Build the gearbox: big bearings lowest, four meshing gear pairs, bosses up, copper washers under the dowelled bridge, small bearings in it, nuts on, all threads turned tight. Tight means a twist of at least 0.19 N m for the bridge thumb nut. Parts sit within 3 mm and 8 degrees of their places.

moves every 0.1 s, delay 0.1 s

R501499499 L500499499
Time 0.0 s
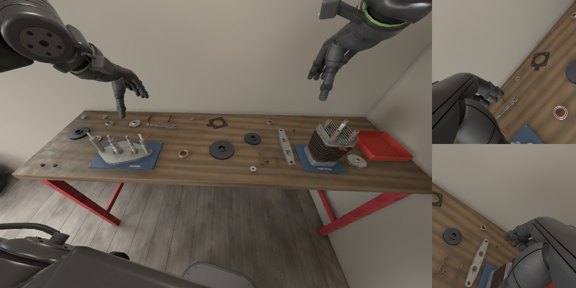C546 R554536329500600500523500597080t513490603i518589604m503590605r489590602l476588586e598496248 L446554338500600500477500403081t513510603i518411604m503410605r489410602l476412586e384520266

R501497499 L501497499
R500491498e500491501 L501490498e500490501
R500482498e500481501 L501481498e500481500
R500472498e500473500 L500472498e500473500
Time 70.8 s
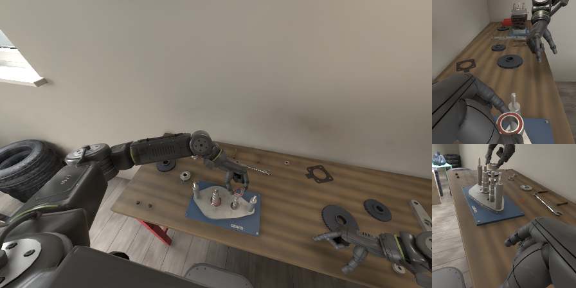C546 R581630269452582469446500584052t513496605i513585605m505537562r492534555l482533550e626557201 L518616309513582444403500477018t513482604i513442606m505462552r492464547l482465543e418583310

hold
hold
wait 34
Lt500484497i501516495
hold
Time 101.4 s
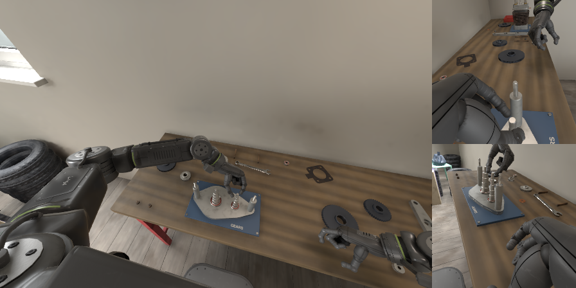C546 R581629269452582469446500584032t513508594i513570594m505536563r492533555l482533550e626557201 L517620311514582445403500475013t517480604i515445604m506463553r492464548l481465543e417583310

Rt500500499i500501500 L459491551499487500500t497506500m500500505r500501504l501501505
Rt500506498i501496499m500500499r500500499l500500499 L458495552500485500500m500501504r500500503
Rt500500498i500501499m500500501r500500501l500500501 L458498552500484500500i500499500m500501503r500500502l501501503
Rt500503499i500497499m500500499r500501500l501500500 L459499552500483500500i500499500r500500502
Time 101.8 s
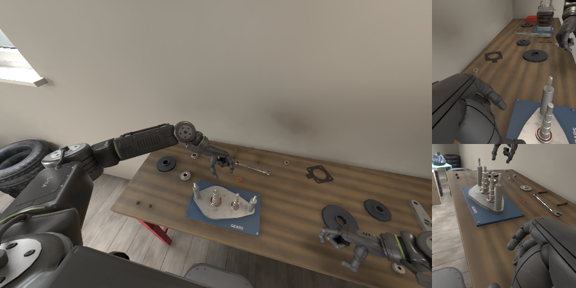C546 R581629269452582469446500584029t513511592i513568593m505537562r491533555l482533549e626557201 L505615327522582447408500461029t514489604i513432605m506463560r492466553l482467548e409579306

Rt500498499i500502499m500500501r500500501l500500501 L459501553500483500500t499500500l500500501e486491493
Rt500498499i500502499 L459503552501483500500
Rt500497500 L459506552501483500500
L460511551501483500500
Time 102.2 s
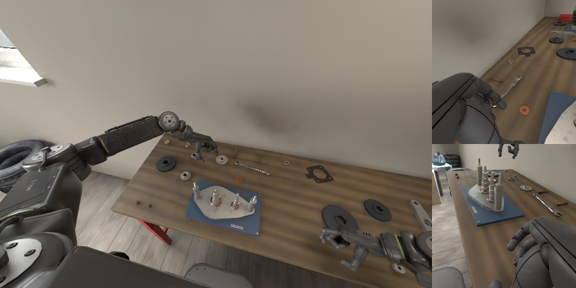C546 R581629269452582469446500584027t513512591i513567591m505537562r492534555l482533550e626557201 L491615345532582452417500444030t513490604i513432605m506464562r492466555l482467550e403576303

L461518550500483500500
L464527546500483501500
L467537541500484501500
L474547532501485501500
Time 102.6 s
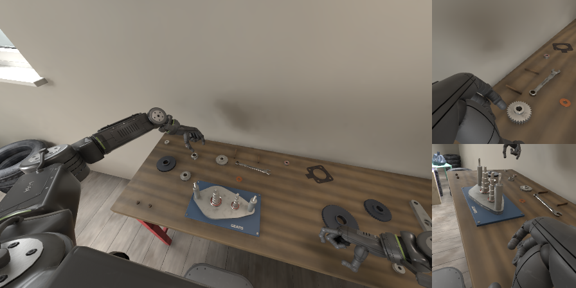C546 R581629269452582469446500584030t513510591i513569591m505537562r492534556l482533550e626557201 L478620363541582459430500429030t513490604i513432605m506464562r492466555l482467550e403577303

L481554523501487501500
L489551513501490500500
L495543505501493501500
L499527500
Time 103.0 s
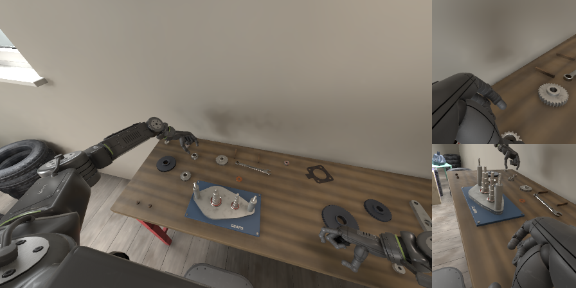C546 R581629269452582469446500584030t513510591i513569591m505537562r492534556l482533550e626557201 L471636373547582466442500419030t513490604i513432605m506464562r492466555l482467550e408584303

hold
hold
L500501499500500500500
hold
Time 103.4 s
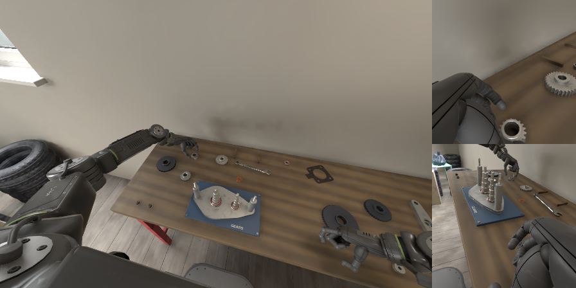C546 R581629269452582469446500584030t513510591i513569591m505537562r492534556l482533550e626557201 L471643373547582468445500417030t513490604i513432605m506464562r492466555l482467550e409587302

hold
hold
hold
L500505499e503500502
L500511499e506503502
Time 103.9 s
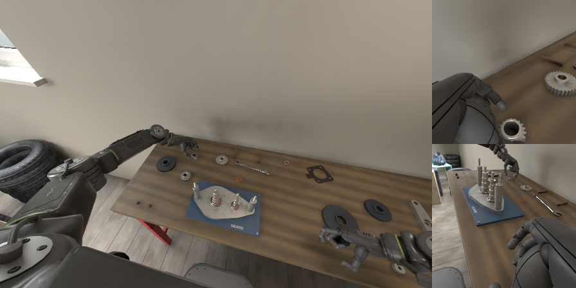C546 R581629269452582469446500584030t513510591i513569591m505537562r492534556l482533550e626557201 L471643373547582468444500417030t513490604i513432605m506464562r492466555l482467550e410587302

L500515500e508506502
L500515499t500497500i500503500e508507501
L500511499t500495500i500505500
L499506499t500495500i500505500
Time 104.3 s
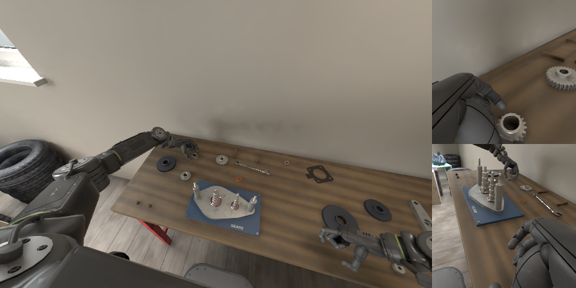C546 R581629269452582469446500584030t513510591i513569591m505537562r492534556l482533550e626557201 L471647373547582468444500417029t513489604i513432605m506464562r492466555l482467550e411589303

Lt500496500i500505500
Lt500496500i500504500
Li500504500
Lt500496500i500504500
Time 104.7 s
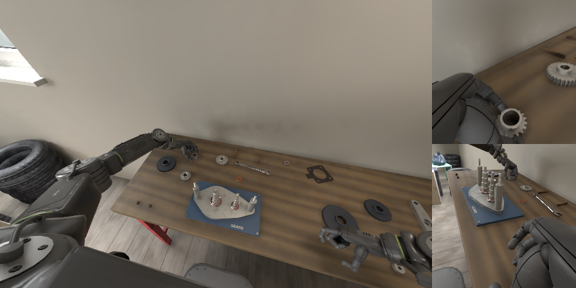C546 R581629269452582469446500584030t513510591i513569591m505537562r492534556l482533550e626557201 L471649373547582468444500417021t513484604i513438605m506464562r492466555l482467550e412589303

Lt500499500i500499500
Lt500496499i500504499
Lt500491498i501509498m500500498r500500498l500500498
Lt500487497i501513497m500500497
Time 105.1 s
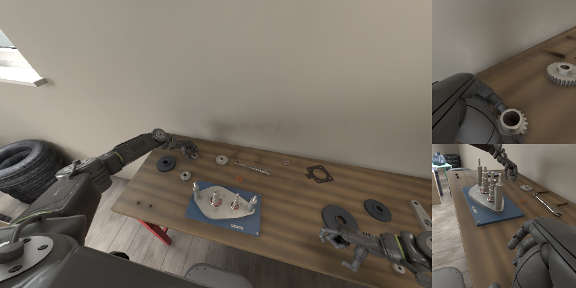C546 R581629269452582469446500584030t513510591i513569591m505537562r492534556l482533550e626557201 L471649373547582468444500417019t513483604i513439605m506464562r492466555l482467550e412589303

Lt500493499i501508499r500500497
R501499500 L500498499t500495499i501505499m500500497l501500498
R507499505500501500500 L500491499m500500497r500500498
R515499512500502499500 L500481499500501499500r500500498l500500498
R527500521501504499500 L501465497500504499500m500500498r500500498l500500498
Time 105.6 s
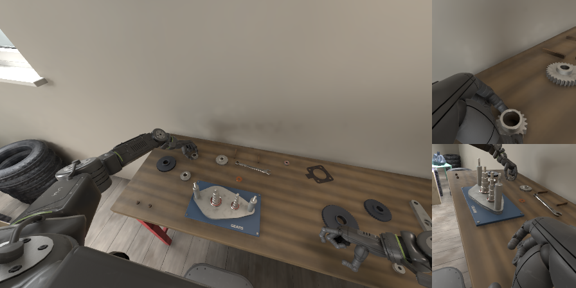C546 R582629269452582469446500584030t513510591i513569591m505537562r492534556l482533550e626557201 L471648373547582468444500417018t513482604i513440605m506463558r492466552l483467547e412589303

R536501529501506498500 L504451494500507500500
R543503534501508498500 L510443487500511500500t501493499i501507499m500499498r500499498l500499499
R546505536501509498500 L516442478500513500500t501491499i501508499l500499499e486475502
R546508536502509497500 L523449468500515500500t501490498i501510498m500499498l500499499e488479501
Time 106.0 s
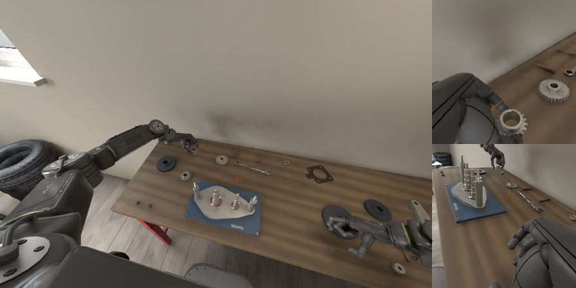C546 R593630278451583473451500587030t513510591i513569591m505537562r492534556l482533550e628557207 L472635372545582465439500421018t513483604i513440605m506463555r492466550l482467545e408583303

R546511536502509497500 L529457460500516500500t501489498i501511497r499499498l500499499e490483500
R542519534501508497500 L534468453500517499500t501487498i501513497l500499499e495490501
R537526530501508497500e500513538 L536476449499517499500t501487497i501513497m500500499l500499499
R525530520e498517528 L539484447499518499500t502485497i502514497r500499499
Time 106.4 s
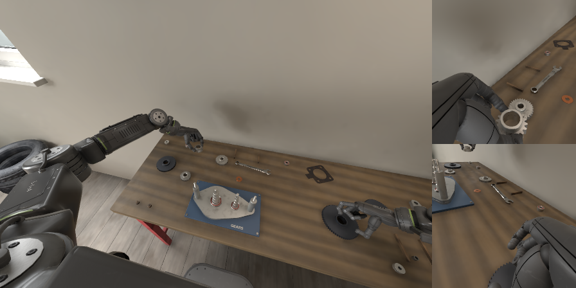C546 R608633291450584479460500592030t513510591i513569591m505537562r492534556l482533550e629557219 L481619360538583458426500433018t513482604i513441605m506462554r491465548l482465544e403577303

R513530510501504498500 L540490446499518500500
R504521502 L541494445500518500500i502515496
L541497445500517499500
L540499445500517499500
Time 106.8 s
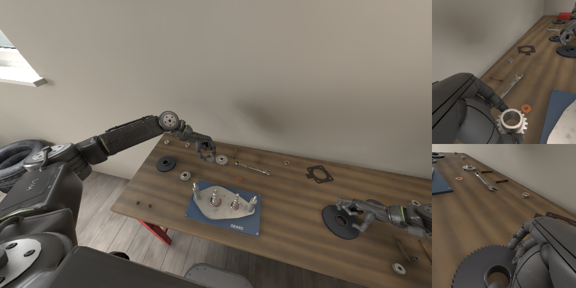C546 R615643296451585482465500594030t513510591i513569591m505537562r492534556l482533550e629562227 L494615342529582451414500449018t513482604i513441605m506462553r491464547l482465543e404577304

L540500445499516499500
L540499445499515500500
L538499447499514500500e525506513
L533499455500511500500
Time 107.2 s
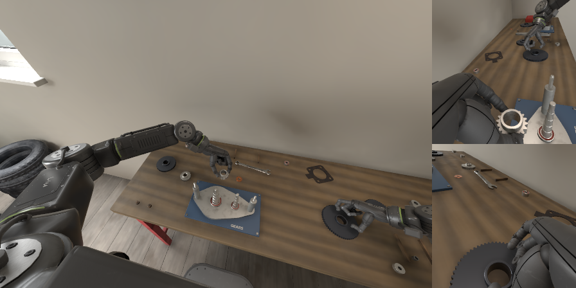C546 R615644296451585482465500594030t513510591i513569591m505537562r492534556l482533550e629563227 L508615323519582446406500466018t513482604i513441605m506462553r491464547l482465543e411580307

L525499465500508499500
L514499478500505499500
L506499489
hold
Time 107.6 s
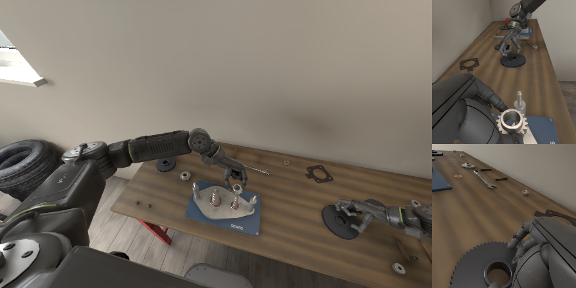C546 R614644296451585482466500594030t513510591i513569591m505537562r492534556l482533550e628563227 L517615311513582444403500477018t513482604i513441605m506462553r491464547l482465543e417581310

hold
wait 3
R498498499
hold
hold
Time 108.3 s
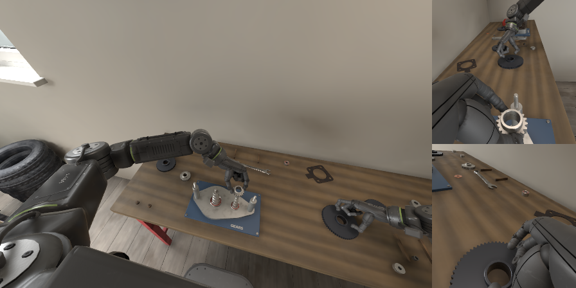C546 R614644296451585482466500594030t513510591i513569591m505537562r492534556l482533550e628563227 L518615310513582444403500477018t513482604i513441605m506462553r491464547l482465543e417582310

R499499500
hold
hold
hold
R499505499
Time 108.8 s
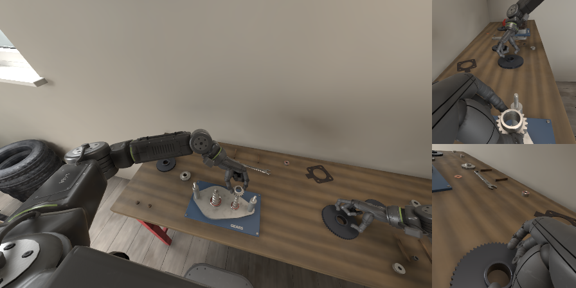C546 R614644296451585482466500594030t513510591i513569591m505537562r492534556l482533550e628563227 L518615310513582444403500477018t513482604i513441605m506462553r491464547l482465543e417582310

R499512499
R499515499e498512506
R499514499t500501499i500497500e498512505
R499510499t500504499i500495500e498510503
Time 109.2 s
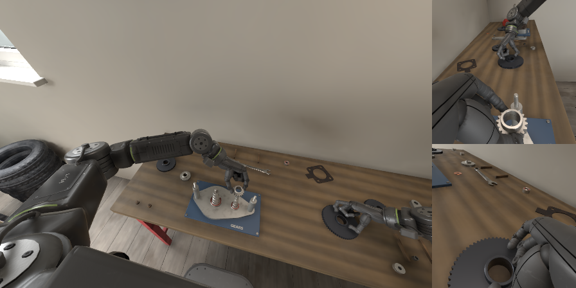C546 R614648296451585482465500594030t513510591i513569591m505537562r492534556l482533550e628564228 L518615310513582444403500477018t513482604i513441605m506462553r491464547l482465543e417582310

R499506499e499508503
Rt500505500i500495501
Rt500504500i500495500
hold
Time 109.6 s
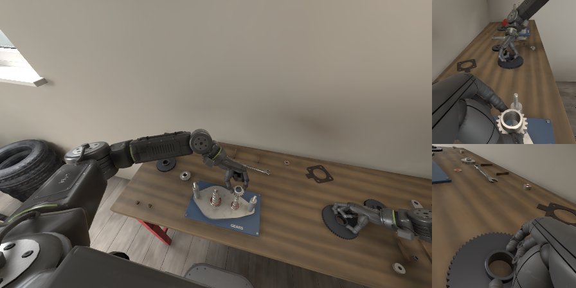C546 R615650296451585482465500594023t514514590i514563591m505537562r492534556l482533550e628567229 L518615310513582444403500477018t513482604i513441605m506462553r491464547l482465543e418582311

Rt500498500i501495500 Lt500485496
Rt500504500i501495499
Rt501515496i503486494m500500498r500500498l500500498
Rt502525492i504479488m500500497l501500498
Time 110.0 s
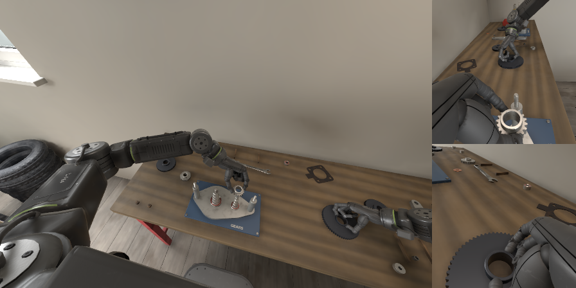C546 R615650296451585482465500594021t514514590i514560591m505537562r492534556l482533550e628567229 L518615310513582444403500477017t513482604i513441605m506462553r491464547l482465543e418581310

Rt502527490i505477486r500500497
R498495499t502528489i505475485m500500497l501501498 L498497499
R498486499t502528488m500500497r500500498 L498493498
R493472500500498500500t502527489i505475486r500500498l500500498 L499495498
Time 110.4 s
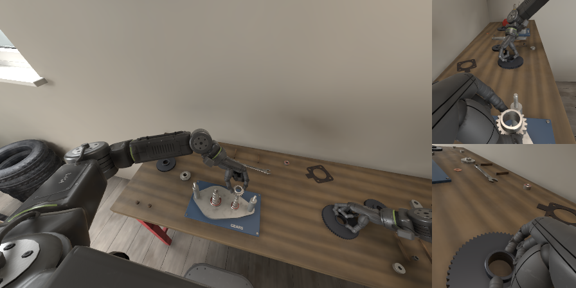C546 R614649296451585482465500594020t514516591i514560592m505537559r492533553l482533547e628567229 L518615310513582444403500477017t512482604i513441605m506462553r491464547l482465543e417581310

R484455501500495500500t503527487i505475484m500500497r500500498l500500498 L499504497500499500500
R470447502500491500500t505528485i506474483r500500498 L498510497
R456445504500489500500m500500498r500500498l500500498
R446451505500487500500m500500498r500500498
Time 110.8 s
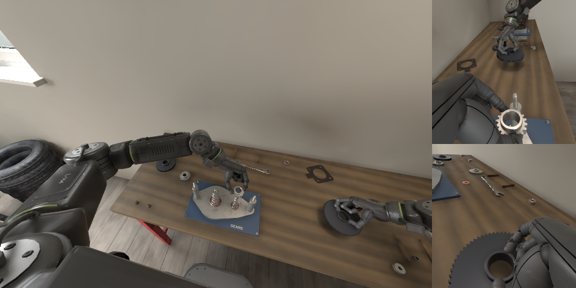C546 R608636296452585478460501591019t511516592i514560593m505537555r492533550l482533545e628562224 L518616309513582444403500477017t512482604i513441605m506462553r491464547l482465543e417582310

R440458506500486501500
R436465506500485501500
R433470506500485501500t506528485m500501499r500501499l500501499
R431473506501485500500
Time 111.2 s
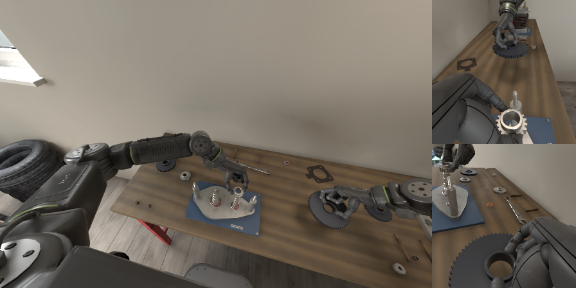C546 R589623298456585471445501584019t512517592i514560593m505537554r492533549l482533544e629559223 L518617309513582444403500476017t512482604i513441605m506462553r491464547l482465543e417582310

R430476506501485500500
R429478506500486501500 Lt503485497
R429479506500487501500
R435481505500489501500r500501499l500501499
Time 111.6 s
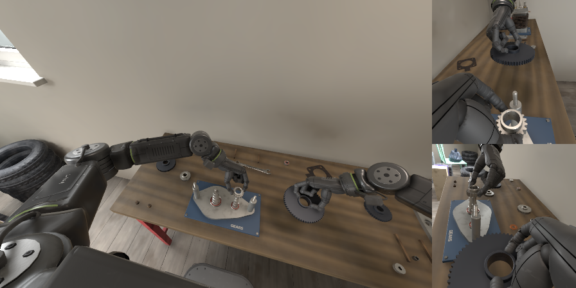C546 R566616300462585464432500573020t513517593i514560593m505538553r492534548l482534543e628560232 L518617309513582444403500476018t513482604i513441605m506462553r491464547l482465543e417582310

R445485504500491500500e491500538
R462489502500494500500e492498529
R479493501e495498517
Re498498507 Lt500485496
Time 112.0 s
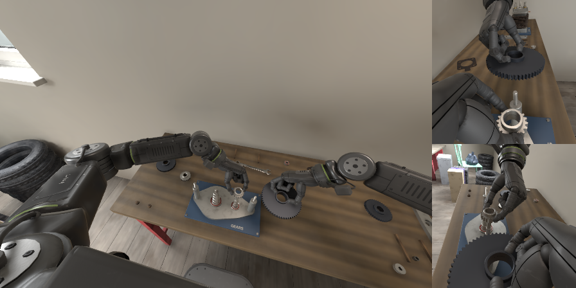C546 R549612301466585460425501566020t513517593i514560593m505538553r492535547l482535543e626561245 L518617309513582444403500476018t514482604i513441605m506462553r491464547l482465543e417582310

hold
hold
hold
L499502499
